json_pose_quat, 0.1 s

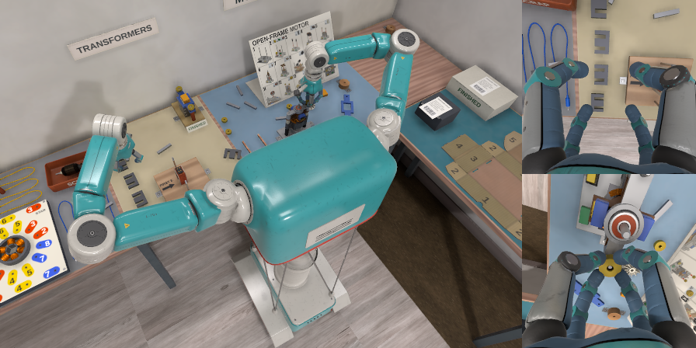R 368 -224 153, 0 0 -100, 91 -42 0, 19, tips 0 -14 123, 16 0 123, 0 18 124, -17 0 123. L 374 461 229, 32 3 -95, 73 -64 22, 60, tips 0 37 123, 37 0 123, 0 -37 123, -37 0 123. Base. Camera -385 391 1128, 47 -26 -84, -47 -88 1
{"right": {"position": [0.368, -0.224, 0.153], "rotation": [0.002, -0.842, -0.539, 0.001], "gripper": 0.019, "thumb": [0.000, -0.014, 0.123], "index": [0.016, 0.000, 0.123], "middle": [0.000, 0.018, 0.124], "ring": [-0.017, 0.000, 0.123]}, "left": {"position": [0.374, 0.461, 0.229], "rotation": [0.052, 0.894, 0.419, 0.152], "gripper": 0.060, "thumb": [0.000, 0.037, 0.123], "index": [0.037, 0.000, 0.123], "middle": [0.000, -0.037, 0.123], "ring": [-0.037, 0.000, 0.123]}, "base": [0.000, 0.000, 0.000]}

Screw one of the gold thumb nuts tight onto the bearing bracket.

{"right": {"position": [0.368, -0.223, 0.153], "rotation": [0.002, -0.953, -0.303, 0.001], "gripper": 0.003, "thumb": [0.000, 0.001, 0.115], "index": [-0.004, 0.000, 0.112], "middle": [0.000, -0.006, 0.111], "ring": [0.003, 0.000, 0.113]}, "left": {"position": [0.374, 0.461, 0.230], "thumb": [0.000, 0.038, 0.124]}}
